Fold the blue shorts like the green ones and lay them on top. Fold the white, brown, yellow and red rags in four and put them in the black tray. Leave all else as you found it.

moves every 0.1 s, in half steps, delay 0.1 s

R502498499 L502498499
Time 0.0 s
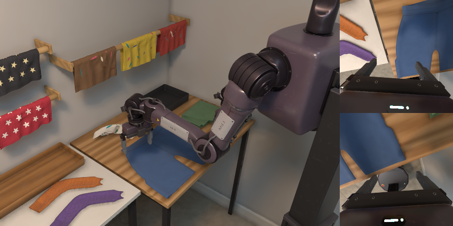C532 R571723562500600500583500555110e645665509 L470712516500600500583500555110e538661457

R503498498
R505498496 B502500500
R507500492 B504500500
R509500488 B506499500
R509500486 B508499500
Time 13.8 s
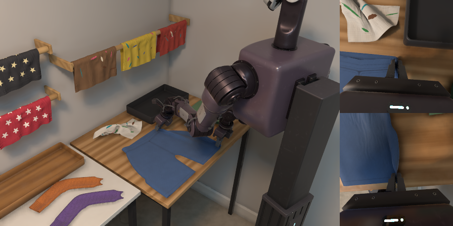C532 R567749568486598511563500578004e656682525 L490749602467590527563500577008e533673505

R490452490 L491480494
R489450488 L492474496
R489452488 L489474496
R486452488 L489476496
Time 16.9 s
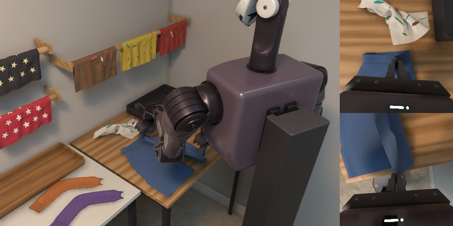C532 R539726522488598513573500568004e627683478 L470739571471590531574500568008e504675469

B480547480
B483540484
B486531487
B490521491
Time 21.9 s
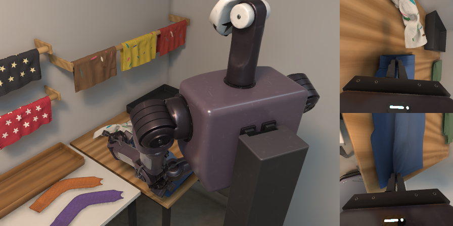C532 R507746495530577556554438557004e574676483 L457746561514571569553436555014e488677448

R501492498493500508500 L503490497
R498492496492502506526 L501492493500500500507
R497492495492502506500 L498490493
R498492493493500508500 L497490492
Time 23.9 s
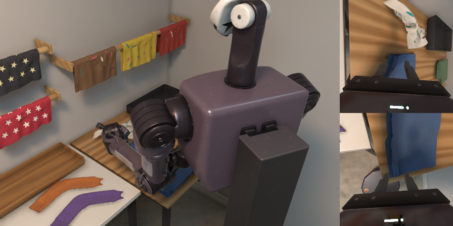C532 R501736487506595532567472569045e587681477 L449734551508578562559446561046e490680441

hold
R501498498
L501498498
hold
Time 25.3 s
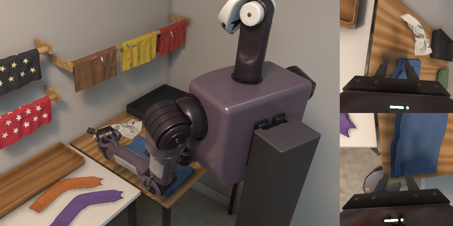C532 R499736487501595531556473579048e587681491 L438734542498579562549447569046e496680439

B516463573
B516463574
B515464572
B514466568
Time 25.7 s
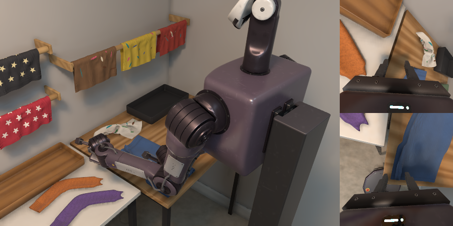C532 R497736487494595531537473589048e582681510 L426734527484579560532447579046e505680440

B513468563
B511472554
B509477544
B507483533
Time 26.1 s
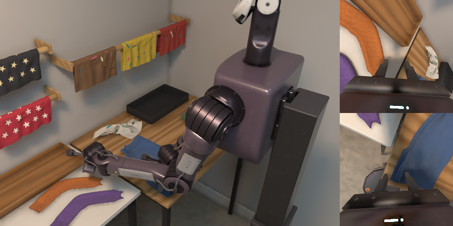C532 R496736487488595529519474595048e574681526 L418734512473579555516447583046e512680442

B504490520
B501496508
hold
hold
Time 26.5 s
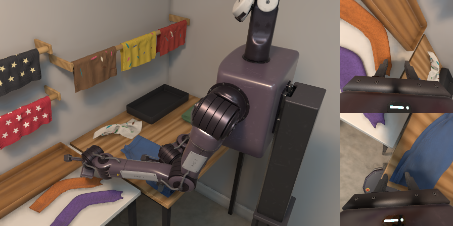C532 R495736487486595528512474596048e571681531 L416734506469579553510447584046e515680443

hold
hold
hold
R509494521500496500500 L497496495497504503500
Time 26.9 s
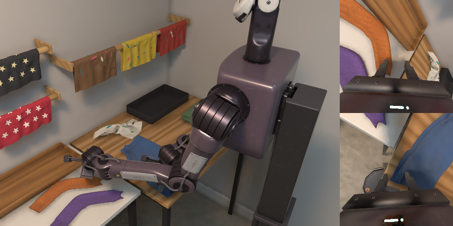C532 R495736486486595528512473596048e571681531 L416734506469579554510447584046e515680443

R515490540498492500500 L492494483491508504500
R522486563496490501500 L486490474485510507500
R525482578496488501500 L483486471483514508500
R525480585498484500500 L483484467481516508500
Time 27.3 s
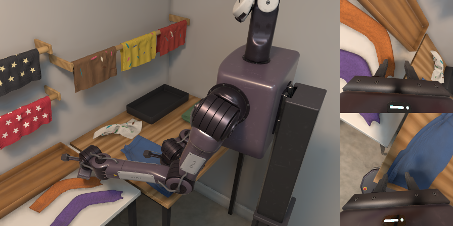C532 R498734495485595526507475597048e578682536 L413733503469581550516453587046e512680440

R520480584498484498500 L484484467479516509500
R516482581496486499500 L487484468479516509500
R513484577496486501500 L487482468482514510500
R508486572498484500500 L489480468482514510500
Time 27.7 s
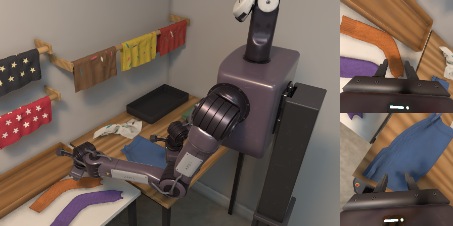C532 R502730513482596521496478597048e594682540 L409730496469586541530468590046e507680436

R503486569498484500500 L493480469481516508500
R496488564498486500500 L496478472481516508500
R492490557498488498500 L497480476481514508500
R495494532498492500500 L499488486489508505500e498500500
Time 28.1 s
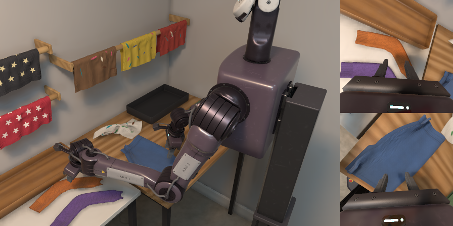C532 R503727529480597516484480597048e602683533 L407726489467589532542483589046e504680431

R500498510 Le513502522
R502498502502500500500 L504498501500500500500e519502531
Le517500529
R502500502500500500503 L502498500498500502500e514500526
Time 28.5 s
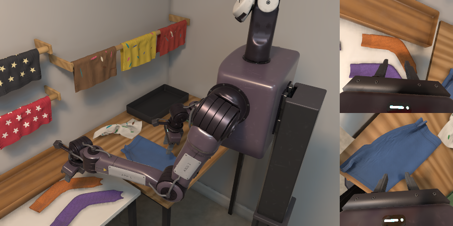C532 R502726533480597515480481596048e602683529 L407724487467590529546488588046e507680434

R491498516498494500500 L502490491493506504500
R481496533498488500500 L504482483485512507500
R471496537497484497500 L506478482485512507500
R467496534497482495500 L509476484491508504500
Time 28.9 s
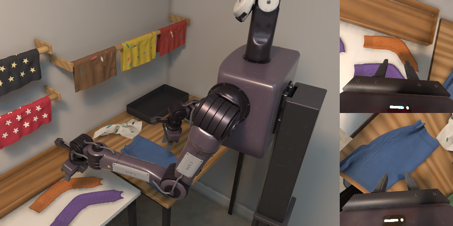C532 R499726537479597513476482595051e600684526 L407722486465590526550495586046e509680435

R462498531494480493500 L509474484
R460500533495478489500 L513474483498500500500
R458498534495476489500 L515470482
R458496534495476489500 L517468482
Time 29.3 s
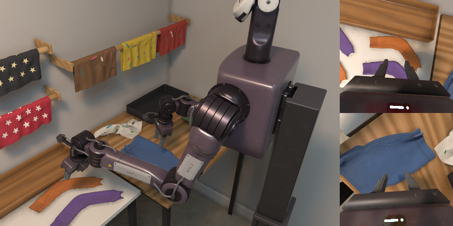C532 R491726545484599506460488591051e585685519 L409717482464591523553500585046e510681433

R456498532495478489500 L520466481
R454498533495478489500 L522466481
R452496533495478489500 L522464481
R450496535495478489500 L522462479
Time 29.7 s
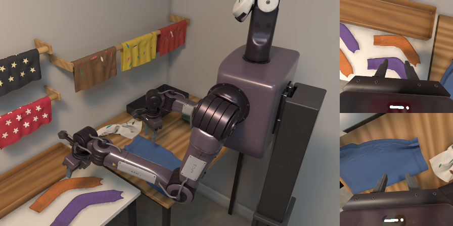C532 R480726552493600500444496582051e567681522 L413710478464591523553500585046e514682434

R446498534495476489500 L526462478
R444498533496476491500 L528462478
R449498530496480491500 L526464480
R456498524496484493500 L523468483
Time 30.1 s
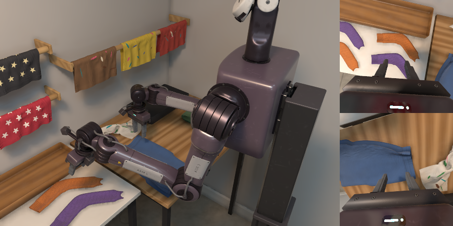C532 R468726560502600495429505571051e550672532 L418702473464591523553500585046e519683436

R467498517497488495500 L518476488
R478498513499490496500 L514482489
R491498506500494498500 L509488494
hold
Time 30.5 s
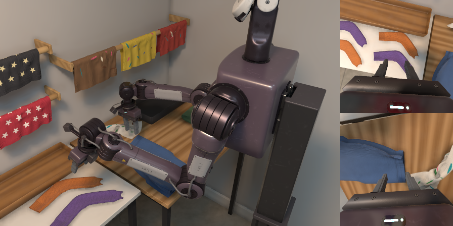C532 R459726565508599493423511563051e539660540 L421696470464591522553500585046e521683438

R504498499
hold
L502500500
R504506499e495502503 L502508500e495508497
R504522499e495518503 L504522499e495524497
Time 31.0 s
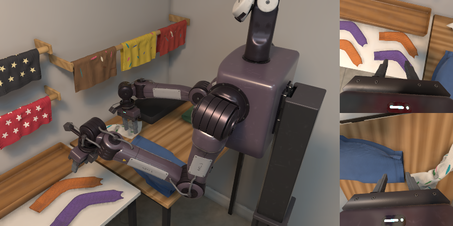C532 R459726565508599493422511562051e538659541 L421696469464591522553500585046e521683438

R504538499e495530505 L504538499e496538499
R504548499e495534505 L502546500e495542497
R502548500e495532505 L500548502e497542497
R504542499e495532505 L502542500e495540497
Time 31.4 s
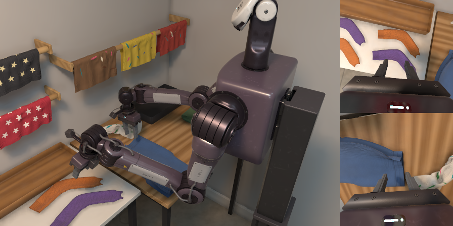C532 R459734565508599493422511562051e538666541 L421704469464591522553500585046e522690438

R504536499e495534503 L504538499e496540499
R503528497e496536501 L504528499e493538504
R503514497e496526501 L502514500e489528505
Le490510502
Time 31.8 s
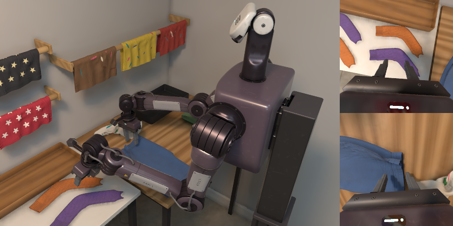C532 R459743565508599493422511562051e538675541 L422713469464591522553500585046e522699438

hold
hold
R504498499 L504500499
hold
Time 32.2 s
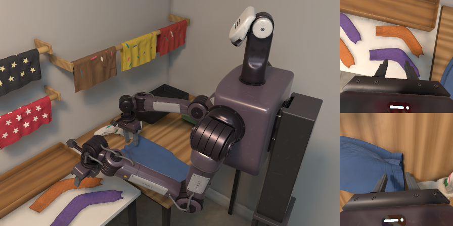C532 R459744565508599493422511562051e538676541 L421713469464591522553500585046e521700438

R504506499
R504518499
R504522499
R504520499
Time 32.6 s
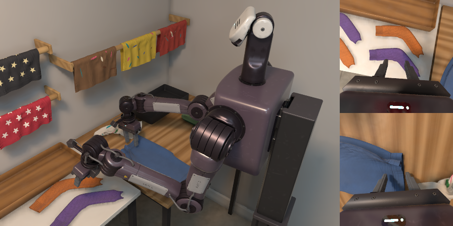C532 R459746565508599493422511562051e538676541 L421713469464591522553500585046e521700438

R503518497
R503516497
R504510499
R504508499
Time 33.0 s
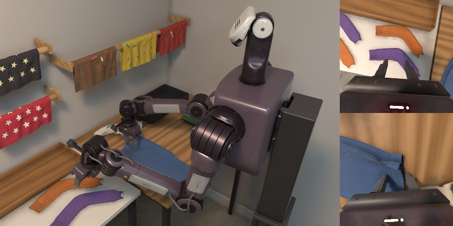C532 R459750565508599493422511562050e537675542 L421713469464591522553500585046e521700438

hold
hold
R504506499
hold
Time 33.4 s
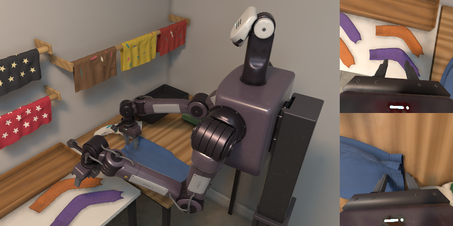C532 R459750565508599494422510562050e537675542 L422713469464591523553500585046e521700438

hold
R506504499
hold
R504504499500500500493
R506504499
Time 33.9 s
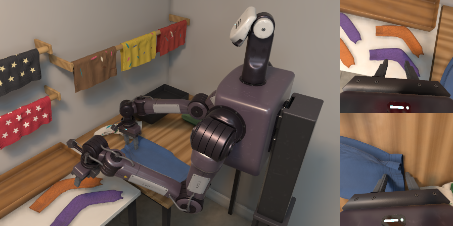C532 R459750565508599494422510562050e537675542 L421713469464591522553500585046e521700438

R507504496498500500490
hold
R509504494500500498493
R511504494
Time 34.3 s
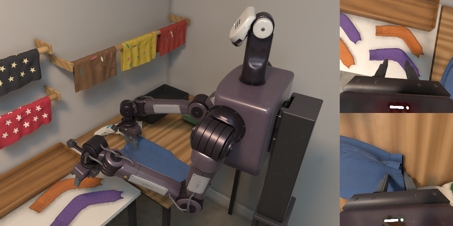C532 R459750565507600493422510562041e538676542 L421714469464591522553500585046e521700438

R509506494500500500496
R509506494
R509506494500500500495
R509506494
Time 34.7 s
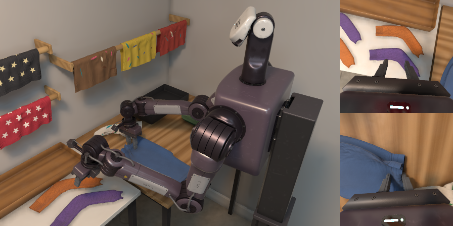C532 R460750564508599494422510562030e538677541 L422713469464591522553500585046e521700438

R509506494498500500495
hold
R509508494500500500495
R509506494
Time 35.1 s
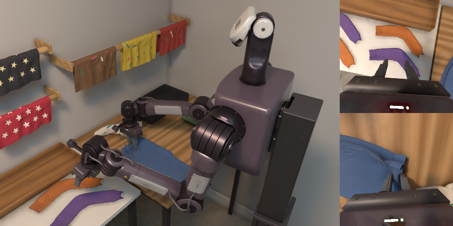C532 R461750563508599493422510562021e539678541 L421713469464591522553500585046e521700438

R509506496500500500495
R509506494
R509508494500500500493
R511508494500500500493
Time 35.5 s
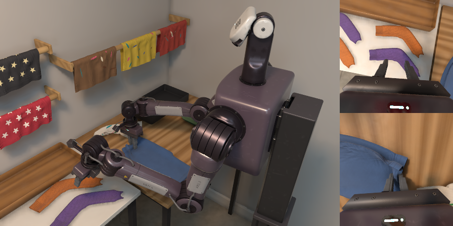C532 R461750563508599493422510562014e540679540 L421713469464591522553500585046e521700438

R511508494500500498494
R511508494500500498495
hold
R507506496
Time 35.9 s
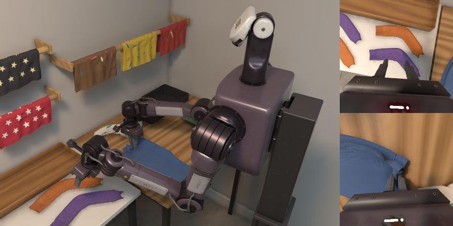C532 R462750562508599494423510562009e541680540 L421713469464591522553500585046e521700438

R507508496
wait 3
Re503504493
hold
Re503508487
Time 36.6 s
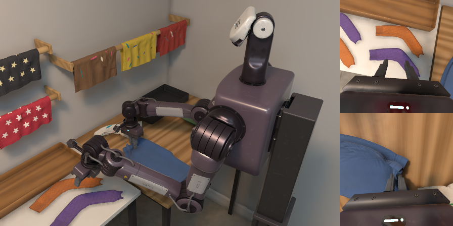C532 R462750562508599494423510562009e541680539 L421713469464591522553500585046e521700438

hold
Re502506489
R509498496500500500500
R513486493502500502500
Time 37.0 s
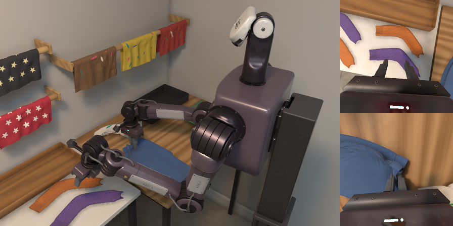C532 R462750562508599493423510562008e542682536 L421714469464591522553500585046e521700438

R516468490503500505500
R519450486506500509500
R523444483506500509500
R525448482506500509500
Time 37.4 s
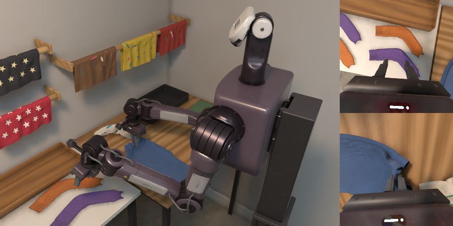C532 R465744560504600497422505563008e548688532 L421713470464591522553500585046e521700438

R524452480508500508500
R528456478508500508500
R534458476508500510500
R537460473508500510500
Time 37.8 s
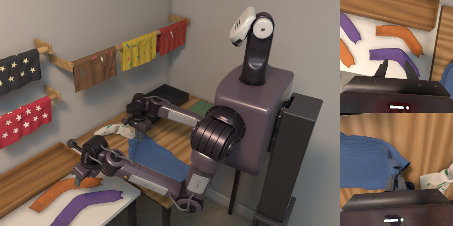C532 R470733556497600502422496563008e557694527 L421713469464591522553500585046e521700438

R539464471508500510500
R541470471508500510500
R540476469508500510500e555516500
R540480469508500510500
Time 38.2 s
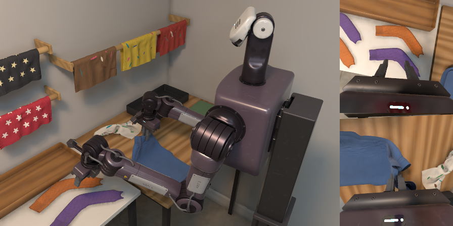C532 R478725549488599509423485562008e568699524 L421713469464591522553500585046e521700438

R542484468506500509500
R544486468506500509500
R542488468506500509500
R539492471506500507500
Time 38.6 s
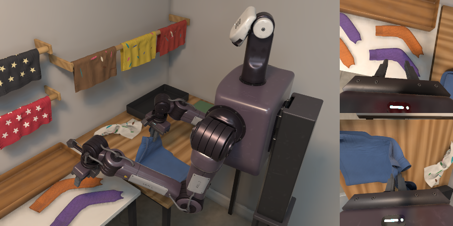C532 R487721542481597515425476561008e581702525 L421713469464591522553500585046e521700438

R532496477505500505500
R523498483503500503500
R514498491
R505498497500500502500
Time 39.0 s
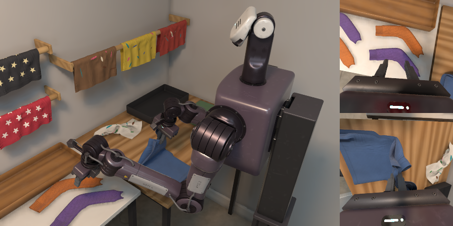C532 R494720537477595518426470560008e590702528 L421713469464591522553500585046e521700438

hold
R502500500
hold
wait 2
R512500491502500502500
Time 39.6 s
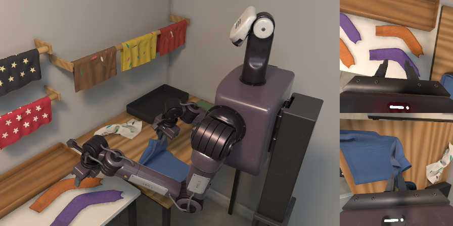C532 R494720536476595519426470560008e591702528 L421713469464591522553500585046e521700438

R523502483505500505500
R533504474508500508500
R542506468508500510500
R546510465508500508500
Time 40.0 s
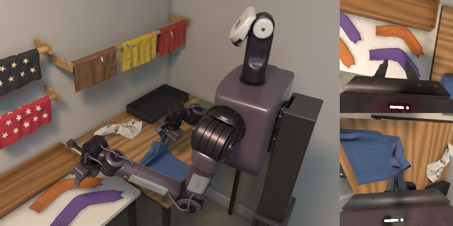C532 R498721533473594522427465559008e597701533 L421714469464591522553500585046e521700438

R542514466508500508500
R540516467508500510500
R540520467506500511500
R538524467506500511500
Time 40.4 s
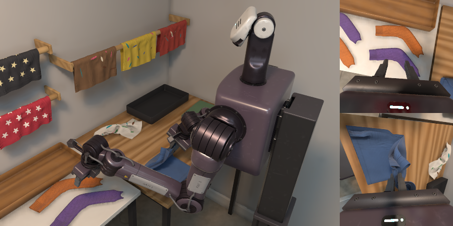C532 R508724525466590528430456556008e604693552 L422713469464591522553500585046e521700438

R538528467508500510500
R536532469508500510500
R534536470508500510500
R534536470509500512500
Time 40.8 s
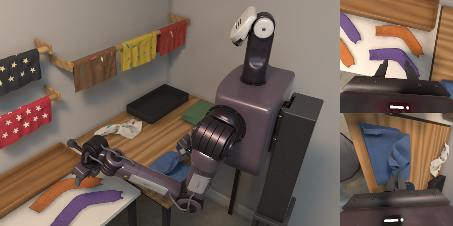C532 R516730519459585534434447553007e593681570 L421713470464591522553500585046e521700438

R533536472509500514500
R528534478509500512500
R524530480508500510500
R519524486508500508500
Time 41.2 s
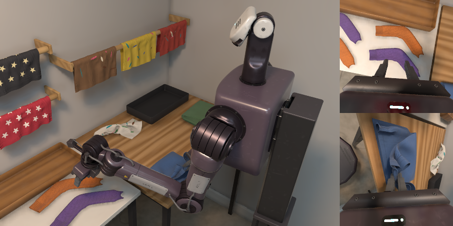C532 R523738513451577540440436548007e573675573 L421713469464591522553500585046e521700438

R512516491505500505500
R507508494
hold
hold
